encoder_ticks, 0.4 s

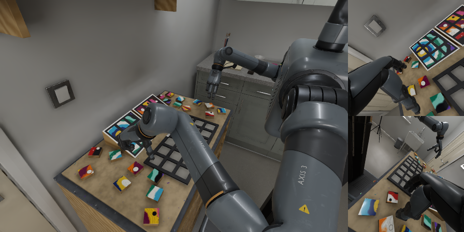R joints -3 54 4 124 92 -92 -60, 402 -279 146, 0 -1 -100, -4 100 -1, 62, tips 17 8 124, 27 86 125, 6 86 125, -13 40 67. L joints -8 71 -8 134 40 -65 47, 488 318 181, 0 0 -100, -100 -1 0, 96, tips 17 13 122, 29 -106 123, 6 -107 125, -13 -40 67. Torso joints 783. Base. Camera 186 631 645, 37 -71 -60, -88 -48 3
2009,2665,2089,3462,3099,1001,1365,62,17,8,124,27,86,125,6,86,125,-13,40,67,1958,2858,1963,3572,2504,1308,2583,96,17,13,122,29,-106,123,6,-107,125,-13,-40,67,783,0,0,2048

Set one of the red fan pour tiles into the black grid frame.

2096,2633,1896,3380,3055,969,1150,62,17,7,124,27,86,125,6,87,125,-13,40,67,1957,2858,1964,3574,2504,1307,2583,96,17,13,122,29,-106,123,6,-107,125,-13,-40,66,783,0,0,2048
